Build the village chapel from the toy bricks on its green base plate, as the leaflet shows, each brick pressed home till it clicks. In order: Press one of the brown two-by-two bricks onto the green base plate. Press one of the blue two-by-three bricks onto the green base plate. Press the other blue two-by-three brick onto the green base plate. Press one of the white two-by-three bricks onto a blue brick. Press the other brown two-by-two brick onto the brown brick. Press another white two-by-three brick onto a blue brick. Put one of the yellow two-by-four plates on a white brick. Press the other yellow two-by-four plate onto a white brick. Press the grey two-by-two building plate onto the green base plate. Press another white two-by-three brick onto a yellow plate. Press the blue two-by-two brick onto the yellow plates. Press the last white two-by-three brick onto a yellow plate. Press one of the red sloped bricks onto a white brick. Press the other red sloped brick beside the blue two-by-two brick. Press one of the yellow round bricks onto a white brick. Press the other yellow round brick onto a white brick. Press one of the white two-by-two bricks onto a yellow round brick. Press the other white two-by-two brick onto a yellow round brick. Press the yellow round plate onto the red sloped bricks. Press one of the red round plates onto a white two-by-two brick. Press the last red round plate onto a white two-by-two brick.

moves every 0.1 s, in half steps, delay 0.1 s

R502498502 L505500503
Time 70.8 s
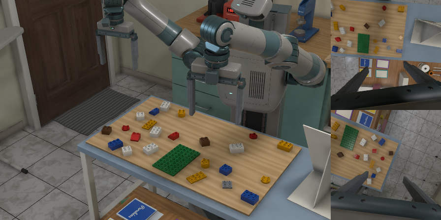C531 R445693643500600500408500540128e442645726 L526683530500600500592500460128e583654580

B499497500
B495489500
B490477500
B486466500
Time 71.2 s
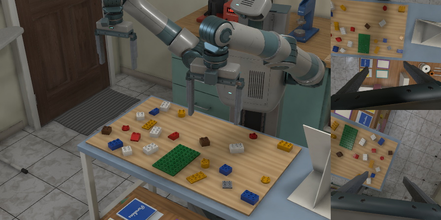C531 R444693644500600500408500540128e441645727 L524683531500600501592500460128e581654582

B482457500
B478450500
B476445500
B475442500
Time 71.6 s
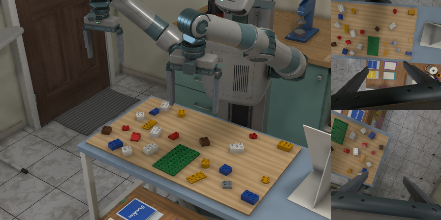C531 R429693661500600500408500540128e428646741 L509683548500600500592500460128e568654596

B475441500
B475443500
B477447499
B479452499
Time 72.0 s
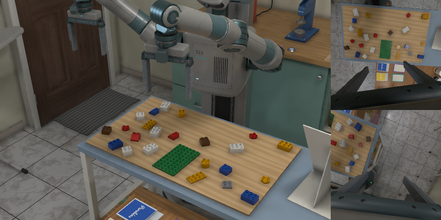C531 R410693681500600500408500540128e409645761 L490683568500600500592500460128e549654616

B483460500
B487469500
B492480500
B496491500
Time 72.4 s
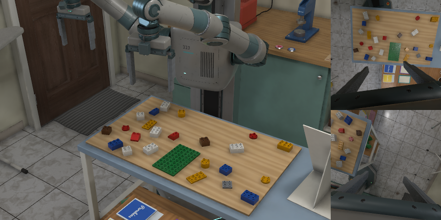C531 R398693694500600500409500540128e396645775 L478683581500600500591499460128e536654630

hold
hold
hold
hold
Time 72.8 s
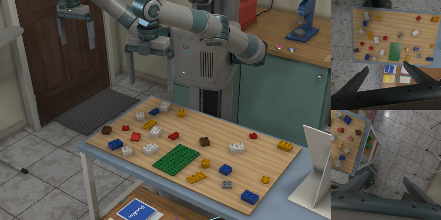C531 R398693694500600500409500540128e395645777 L478683581500600500592500460128e535654632

hold
hold
hold
hold
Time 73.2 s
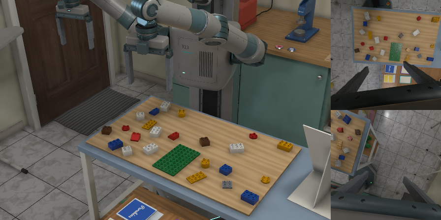C531 R397693695500600500409500540128e394645778 L477683582500600500591500460128e534654632

hold
hold
L483502523500498500460
L460508542500498500460
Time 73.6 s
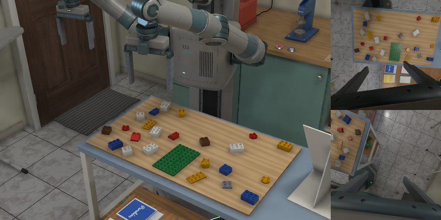C531 R397693695500600500409500540128e394645777 L477683582500600500592500460128e534654632

L436524562500496500460
L426540572500494500460
L424556572500494502464
L425566570500494502500
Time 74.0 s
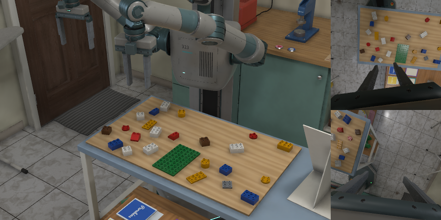C531 R397693695500600500409500540128e394645777 L465688592501600500593499462050e531654634

L431574567500494502500
L433582565
L434586562500494502500
L438590560
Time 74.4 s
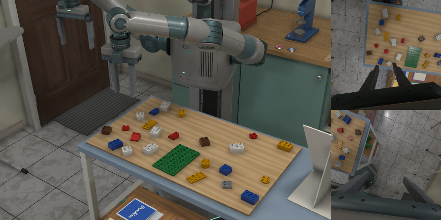C531 R397693695500600500409500540128e394645777 L454700602501600499594499465050e529658633

L441592555500494502500
L445598553500494502500e462540504
L448600548500494502500
L454604545500494502500
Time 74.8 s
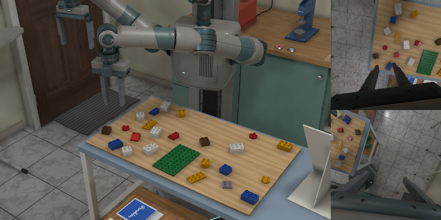C531 R397693695500600500409500540128e394645777 L441719613500600499595499469050e524665633

L458606541500494502500
L463608536500494500500
L472594528500496500500
L481574521500496502500
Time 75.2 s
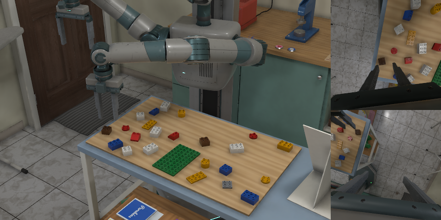C531 R397693695500600500409500540128e394645777 L433737620500600500596499473050e518673633

L491544509500498502500
hold
L502502502
hold
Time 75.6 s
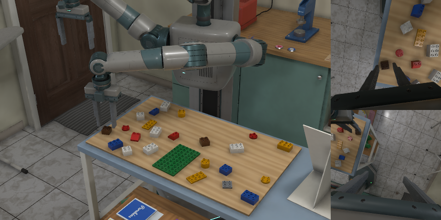C531 R397693695500600500409500540128e394645777 L431747622500600500597500474050e515679633

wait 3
L504496501
L507496503
hold
L504496501
hold
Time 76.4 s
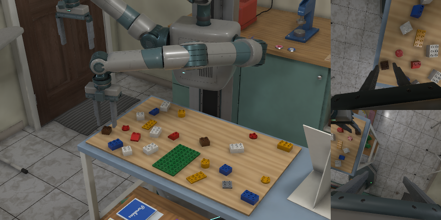C531 R397693695500600500409500540128e394645777 L431747623500600500597500474050e516678632

hold
hold
L498514502
L495530505500498500500
L497536505
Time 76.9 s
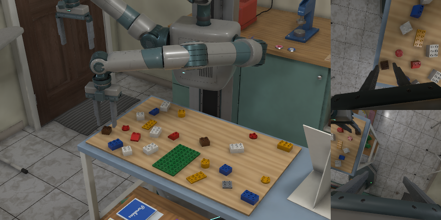C531 R397693695500600500409500540128e394645777 L431747622500600500597500474050e516679632

L498528502
L502516502
L504508501
hold
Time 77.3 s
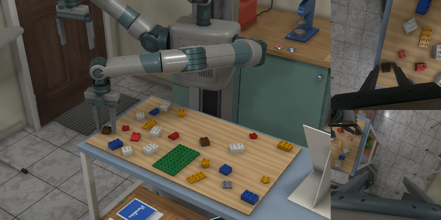C531 R397693695500600500409500540128e394645777 L430753623500600500597500475050e515682632

hold
hold
L502498500500500500468
hold
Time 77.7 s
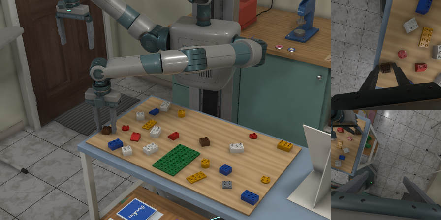C531 R397693695500600500409500540128e394645777 L430754623500600500597500475050e515682632

hold
hold
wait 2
L502482502
L508466499
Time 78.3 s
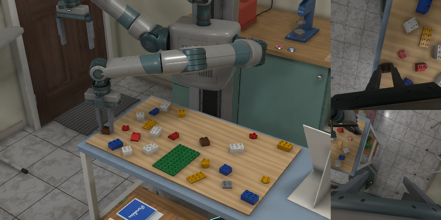C531 R397693695500600500409500540128e394645777 L430754623500600500597500475030e515682632

L535458479500506500500e529472488
L569462457500510500500
L592472440500514500500
L599480435502516500500
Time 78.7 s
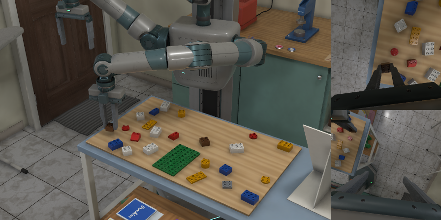C531 R397693695500600500409500540128e394645777 L437747618500600499596500471030e520678629

L599486435502516500500
L598488435502516500500
L598490435500514500500
L599492435500514498500e583496461
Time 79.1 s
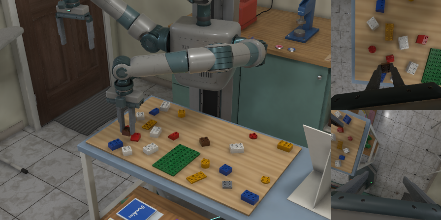C531 R397693695500600500409500540128e394645777 L454745606499600500592501461030e537675618

L599494435500514498500e584496467
L599494435500516498500
L599496435500516500500
L599496435500516500500
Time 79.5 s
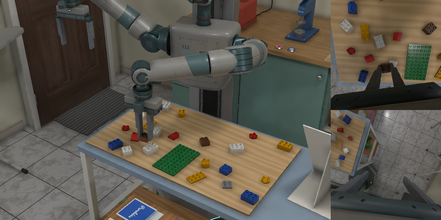C531 R397693695500600500409500540128e394645777 L472744594500600500588500453030e554674611

L599498433500516500500
L599500435500516498500e574508483
L598502435500514498500
L594506438500514498500
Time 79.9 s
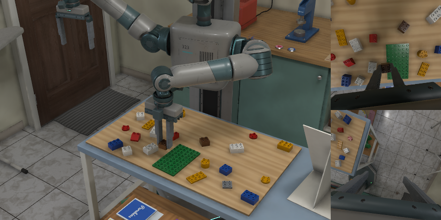C531 R397693695500600500409500540128e394645778 L490744581500600500583500444030e570676607

L572518453500512500500
L546530471500510500500
L521526489
hold
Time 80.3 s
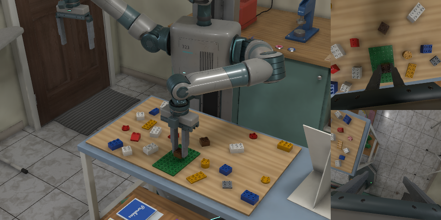C531 R397693695500600500409500540128e394646778 L501748573500600500579500438030e580679605

hold
L502498502498500500500
hold
hold
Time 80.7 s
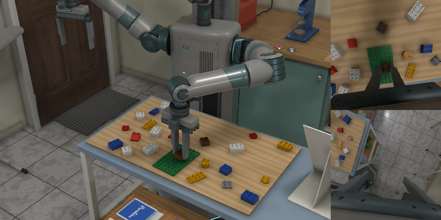C531 R397693695500600500409500540128e394646778 L501749573500600500578500438030e581679604

L502504500
L500508500500502500500
L500512502
L502510502
